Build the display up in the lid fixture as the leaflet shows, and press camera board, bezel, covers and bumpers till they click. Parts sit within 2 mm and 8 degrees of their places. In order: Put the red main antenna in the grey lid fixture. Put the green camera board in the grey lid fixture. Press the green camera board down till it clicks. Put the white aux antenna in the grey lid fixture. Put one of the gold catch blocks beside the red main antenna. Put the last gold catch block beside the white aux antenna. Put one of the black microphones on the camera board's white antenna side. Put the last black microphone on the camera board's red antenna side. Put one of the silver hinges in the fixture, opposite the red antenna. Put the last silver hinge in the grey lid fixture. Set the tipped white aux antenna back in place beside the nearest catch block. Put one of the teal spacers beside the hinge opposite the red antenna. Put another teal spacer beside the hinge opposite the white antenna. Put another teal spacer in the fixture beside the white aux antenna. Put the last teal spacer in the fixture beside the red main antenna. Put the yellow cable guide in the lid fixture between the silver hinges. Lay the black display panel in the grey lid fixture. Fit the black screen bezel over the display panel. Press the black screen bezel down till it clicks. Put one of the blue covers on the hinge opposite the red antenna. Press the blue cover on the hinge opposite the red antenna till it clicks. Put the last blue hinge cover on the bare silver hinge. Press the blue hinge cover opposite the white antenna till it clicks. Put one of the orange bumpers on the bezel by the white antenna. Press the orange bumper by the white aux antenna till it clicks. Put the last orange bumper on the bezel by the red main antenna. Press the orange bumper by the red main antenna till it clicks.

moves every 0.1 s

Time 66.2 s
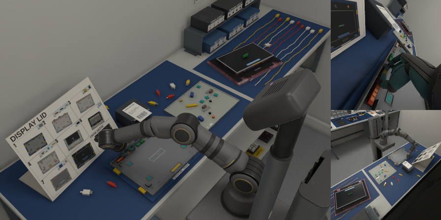C543 R462789491500600501566500575003t515527590i516550591m506537553e518713454

hold
R500501500500499500500
R500503500t501504499i501495498
Rt500501500i500498500
Rt500499500i500501500
Rt500498500
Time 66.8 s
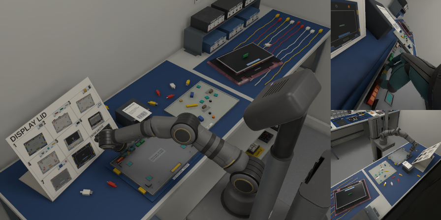C543 R462789491500600500565500576004t515527589i515551592m506537553e518712454

Rt500497500i500502499
hold
Rt500496502i500502500
hold
Rt500496502
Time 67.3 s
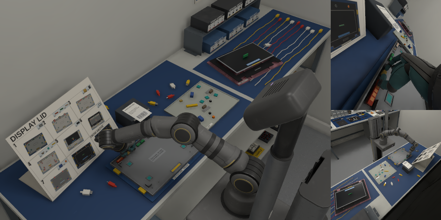C543 R462789491500600500565500576007t515526588i515554592m506537553e518712454

Rt500496502
Rt500495503
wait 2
Rt499495503
R499501499t499494503
R500496499
R500491499
R500487499
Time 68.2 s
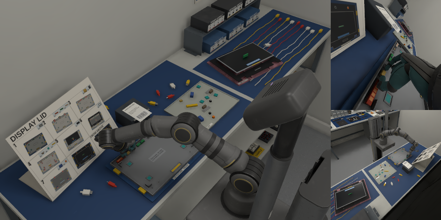C543 R462788491500600500565500576011t514522591i515554592m506537553e518712454

R500485500t500499500m500500501
R500489501t500503499i499501500m500499504
Rt500504499m500499506
Rm500499506
Rm500500505
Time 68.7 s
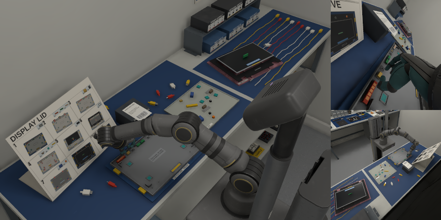C543 R462784491500600501565499576009t514523591i515555592m506536559e519710453

hold
hold
R501502501m500500501
R502506502
R502511502
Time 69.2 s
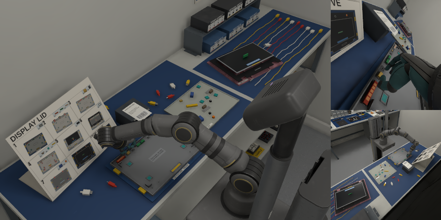C543 R462786491500600501565499576008t514524591i514555592m506536562e519711453

R502514502
R501512501t500499500
R500507501500499500500
hold
Rt500501500i500499500
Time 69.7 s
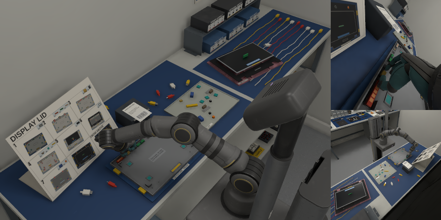C543 R462789491500600501565500576008t514524590i514555592m506536562e518712454

Rt501504500i501495500
hold
Ri501495500
Rt500502500i500495500
Rt500498500i500499499
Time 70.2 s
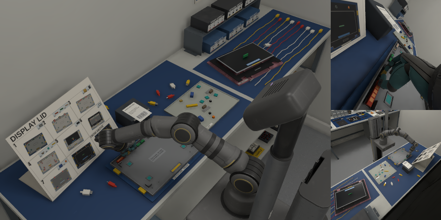C543 R462789491500600501564500576003t515527590i515550592m506536562e518712454

Rt500501499i500497498m500500499
Rm500500498
Rt501503499i501496498m500500497
Rm500500497
hold
Rt500503499m500500498
hold
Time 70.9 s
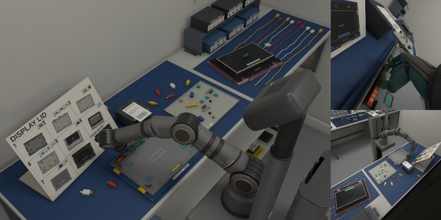C543 R462789491500600501564499576003t515527590i515550591m506536558e518712454

hold
R501498500
R500497500
R500497500
Rt500505498i500495498m500501499
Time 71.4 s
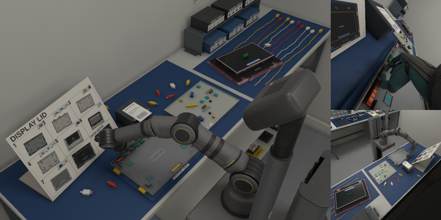C543 R462789491500600501564499576003t515527590i516549591m506536557e518712453

R500500500
R500501500t501506498i501494498m500500498
R500502500
Rt501505498i501495498m500500498
Rt500502499i500498499m500501500
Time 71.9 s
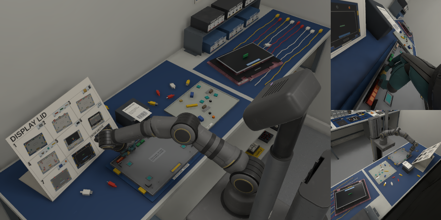C543 R462789491500600501564499576003t515527590i515549592m506537555e518712453

Rt500499500i500501500m500500501
Rt500498500i500502500
Rt500497500i500503500m500500501
Rt500496500i500503499
Rt499496500i499503499
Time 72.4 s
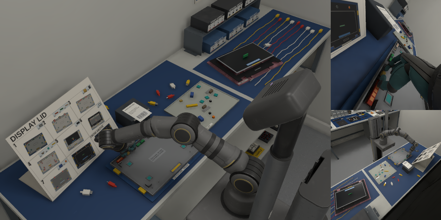C543 R462789491500600501564499576008t515524589i515552592m506537556e518712453

Rt499496501
hold
Rt500497501
hold
R500496500
R501490501t500498501
R501486501
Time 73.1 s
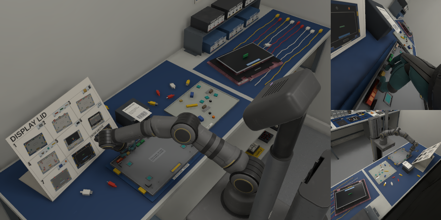C543 R462788491500600500564499576012t514520590i515554591m506537556e518712453

R502484502t501502500i500501500m500500503
R501489501t501503500m500500504
Rm500500505
hold
Rt500501500
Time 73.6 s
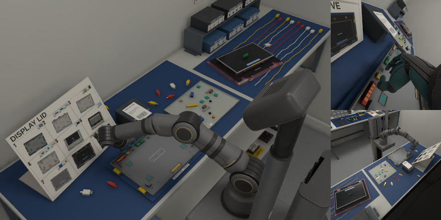C543 R462784491500600501564499576010t515523590i515555591m506537562e519710453

hold
Rm500500501
R501497501
R501493501
R501484502500499500500i500501500
R502474503500496500500
R503466506500490500500
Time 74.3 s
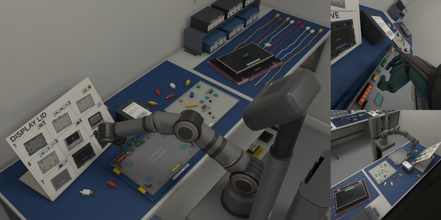C543 R462778492500600501563499578010t515524590i515556591m506537562e520708453

R505461509500482500500
R505465510499479500500
R505472510500481500500
R504482507500487500500
R502491504500493500500
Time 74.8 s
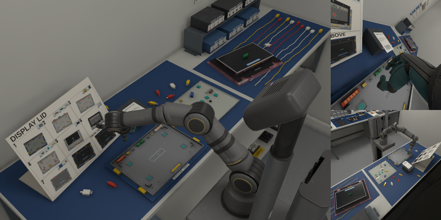C543 R464766495500600500542500591010t515524590i515556591m506537562e528698451

hold
hold
hold
B500499500
B500493500
B500481500
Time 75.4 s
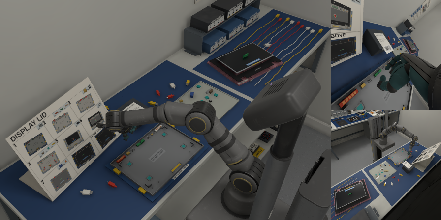C543 R465766496500600500541499591010t515524590i515556591m506537562e529697452

B500467500
B500454500
B500444501
B500437501
B500434501
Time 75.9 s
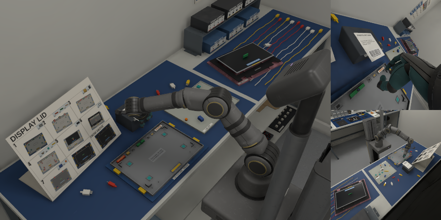C543 R482766516500600500541500591010t515524590i515556591m506537562e545697470

B501434500
B501437500
B500444501
B500454501
B500467500
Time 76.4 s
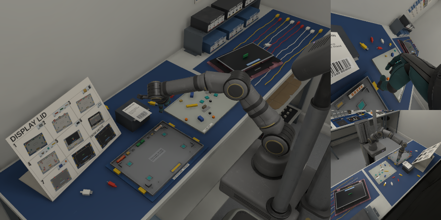C543 R500766538500600500541500591010t515524590i515556591m506537562e564697492

B500481500
hold
hold
hold
hold
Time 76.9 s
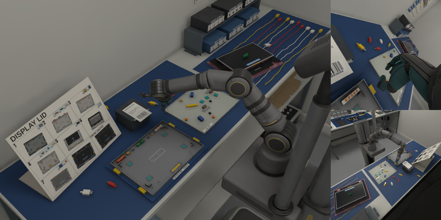C543 R502766539500600500541500591010t515524590i515556591m506537562e567697496

hold
R502500503500495500500
R503500506500489500500
R506499512500478500500
R508499517500469500500
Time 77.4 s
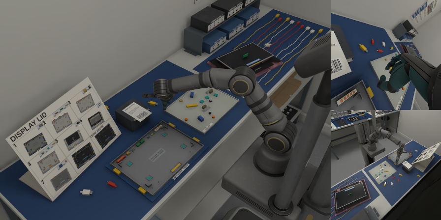C543 R503766542500600500527500596010t515524590i515556591m506537562e569695496

R511499522500459500500
R512499525499454500500
R513499526499450500500
R513499527500450501500
R513500526500449501500
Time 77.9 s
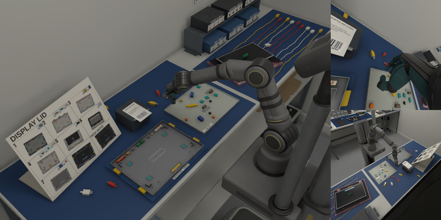C543 R507766552501600500461501592010t515524590i515556591m506537562e583687498

R513500527500449501500
R512500528500449500500e539509542
R512499529500449500500
R512498529500449501500
R512497528499449502500
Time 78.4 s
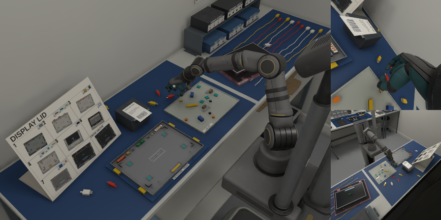C543 R512767563502600500410502543010t515524590i515556591m506537562e598691514

R513500528499449502500
R513505528499449502500
R513514528500449501500
R512523527500450501500
R511530523500457500500
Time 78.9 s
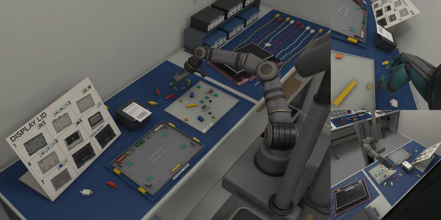C543 R517771574500600500404500473010t515524590i515556591m506537562e604716535

R509534518500465500500
R506533511500477500500
R503529506501487500500
R501522502
R501514501
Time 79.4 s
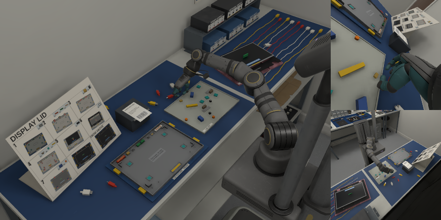C543 R519783578500600500415500448010t515524590i515556591m506537562e594731538

R500508500
hold
hold
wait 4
R500499499
hold
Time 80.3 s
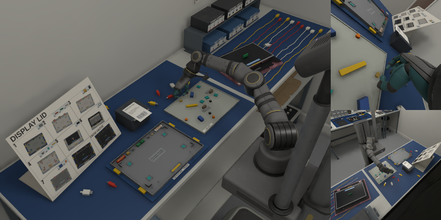C543 R519785578500600500415500448010t515524590i515556591m506537562e594732538

hold
hold
R500504500
R500508499
R501513499
R501515499
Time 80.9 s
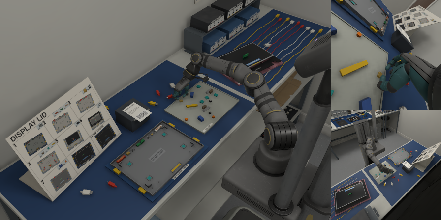C543 R519787578500600500415500448010t515524590i515556591m506537562e594732538

R501515499
R501513499
R501509500
hold
hold
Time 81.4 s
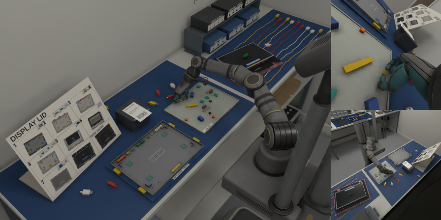C543 R519792577500600500415500448010t515524590i515556591m506537562e595734539

Rt500503500i500498500
Rt500505500i500495500
hold
Ri501495500
Rt500499500i500497500
Ri500498499
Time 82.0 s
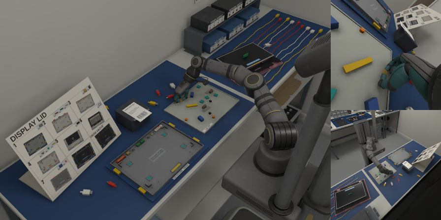C543 R519792577500600500415500448004t515527591i515551592m506537562e595734539

Rt500501498i500497498m500500498
Rt501505497i501496497m500500497
hold
Rt501506498i501495498m500500497
Rm500500497
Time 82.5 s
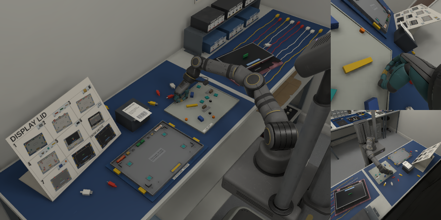C543 R519792577500600500415500448003t515527589i515550591m506537559e595734539

hold
Rm500500497
Ri501494498
hold
Rm500500498
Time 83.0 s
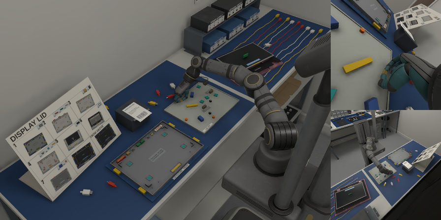C543 R519792577500600500415500448003t515527590i515550592m506537555e595734539

hold
hold
R500493500m500501498
R500485500
R500475500500503500500
R500469499499508500500e511484499
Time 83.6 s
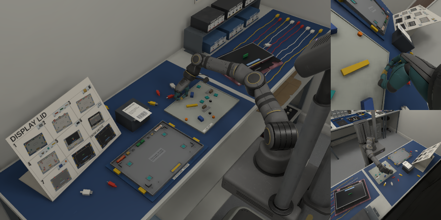C543 R519787577500600500414500449004t515527590i515550592m506538552e595732538

R500474499499519500500
R499482498500528500500
R499492496500538500500
R498497492500544500500
R497499488500547500500
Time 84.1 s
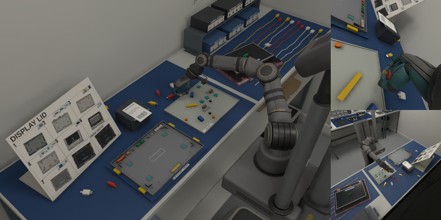C543 R519781576501600500400501493004t515527590i515550592m506538552e606720536

R496500484500548500500
R495501481500549500500
R495501480500549501500
R495500480500548501500
R495498482500547501500e444462437
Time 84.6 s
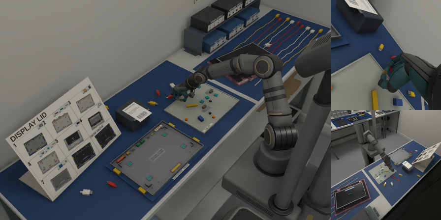C543 R517782568501600499418501558004t515527590i515550592m506538552e597696519

R494496483500546501500e445476438
R494496483501546501500e451487444
R493496483501547500500
R494497482501549500500
R494498482501550499500
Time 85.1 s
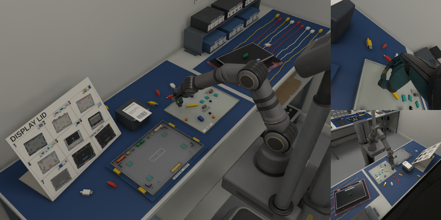C543 R515781560499600499472501596004t515527590i515550592m506538552e578690498

R494499481501550499500
R494500481501547499500
R495501482501543499500
R496501486501535499500
R497500490500525499500
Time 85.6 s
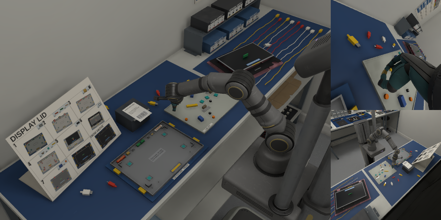C543 R513781553499600500533500594004t515527590i515550592m506538552e567696492

R499500494500515499500
hold
hold
R500500501
hold
hold
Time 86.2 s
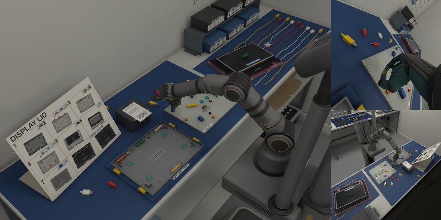C543 R512781552500600500541500591004t515527590i515550592m506538552e564698491

B500502500
B500511500
B500526500
B500542500
B500554499
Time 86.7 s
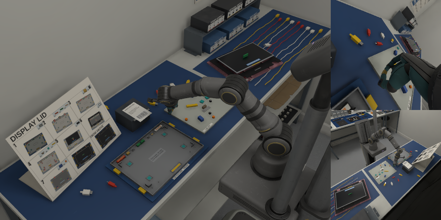C543 R507781546500600500541500591004t515527590i515550592m506538552e558698485

B500560499
B500559499
B500551500
B500539500
B500524500
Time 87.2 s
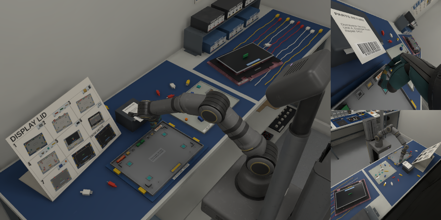C543 R489781524500600500541499591004t515527590i515550592m506538552e541698464

hold
hold
hold
hold
hold
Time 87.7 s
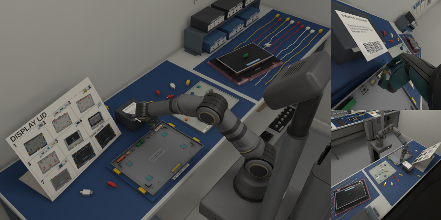C543 R488781523500600500542500591004t515527590i515550592m506538552e539698463

hold
hold
R500500499500504500500
R499500497500508500500
R498500493500516500500
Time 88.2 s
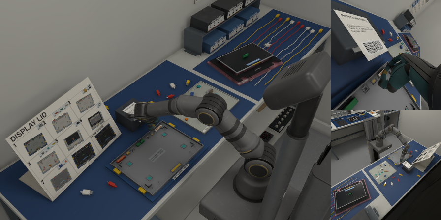C543 R488781523500600500546500589004t515527590i515550592m506538552e539699462

R497501491500521500500
R497507492500520500500
R497512494500516500500
R499514497
R500512499
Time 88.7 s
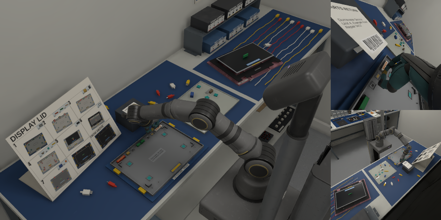C543 R486785520500600500565499576004t515527590i515550592m506538552e534705463

R500508500
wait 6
R501500501
hold
hold
R501502501
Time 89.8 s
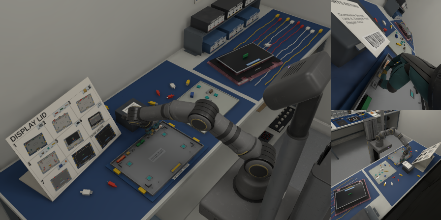C543 R486786520500600500565500576004t515527590i515550592m506538552e533706463

R501505501t501505499i501494497
R502507501
R502507501
hold
R501502500
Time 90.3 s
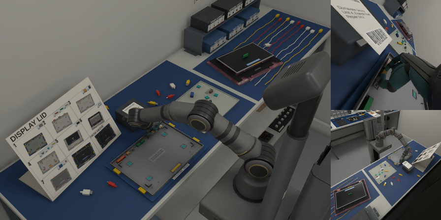C543 R487789520500600500565499576004t516527591i515550591m506538552e533706464

hold
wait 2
R500501500
R500502500t500504498i501495497
Rt500501499i500498499
Rt500499500i500501500
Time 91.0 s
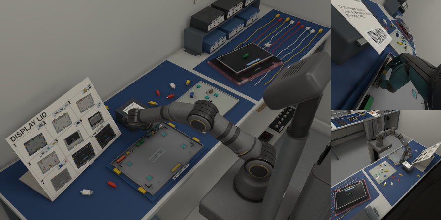C543 R487789520500600501565499576004t515526591i515549591m506538552e532707463

Rt500499500i500502500
Rt500498500i500503500
Rt500498500i500503501
Rt500498500
Rt500499500i499503501
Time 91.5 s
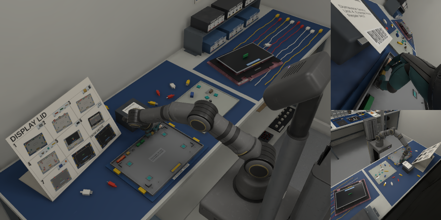C543 R487789520500600501565499576008t515524591i515552590m506538552e532707463

hold
Rt500501500i499504502
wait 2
R501497501
R502492502499501500500
R507485506499502501500
R515479512500504501500m500500502
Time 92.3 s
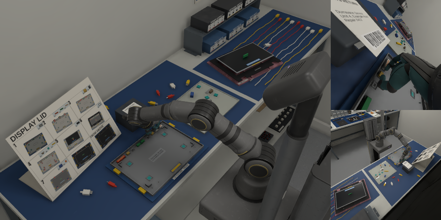C543 R487786520500600500566500575008t515524591i515553592m506538552e533706463

R530479524500508500500i500501500
R545484535500511500500
R558492546499515500500i499506503
R566500551499516500500i498511506
R567505553499517500500i498511507
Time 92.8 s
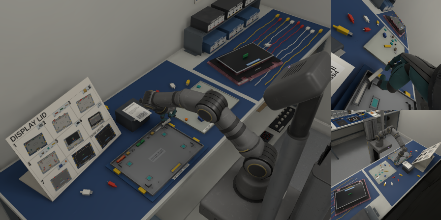C543 R507781536499600500578501562009t515525591i515555592m506538554e539700468

R567501552500517499500i500503502m500499502
R568499552500517500500i500498499m500499504
R567499551500517500500t499500500m500500505
R567499551500517500500m500500505
R566499551500517500500m499499504
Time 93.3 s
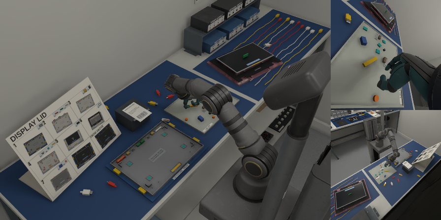C543 R534781557499600500591501541008t515525591i515555592m506537560e545702479

R565500550500516500500i500499500
R561501547500515500500m500500502
R550504538501512500500m500500501
R537508528501509500500
R521510516501505500500
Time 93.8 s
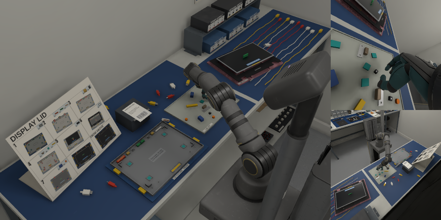C543 R555783574499600500597501524007t515525591i515554592m505536562e551711493

R510510508
hold
hold
hold
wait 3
R499500499
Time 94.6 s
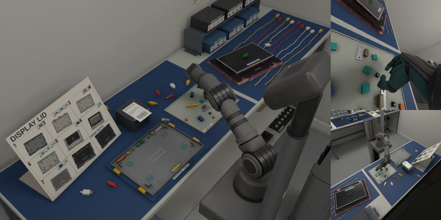C543 R557785575499600500597501523007t515525591i515554592m505536562e552713495

hold
hold
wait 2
R500504501500501500500
R500508501
R500513502
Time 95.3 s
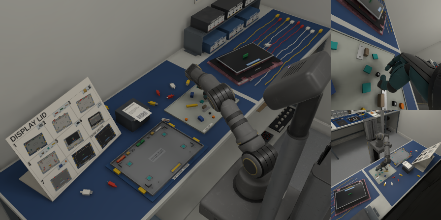C543 R557786575499600500598501522007t515525591i515554592m505536562e552714495

R500515502500501500500e502509507
R500515502
R500512502500501500500
R500508502500501500500
R499504501
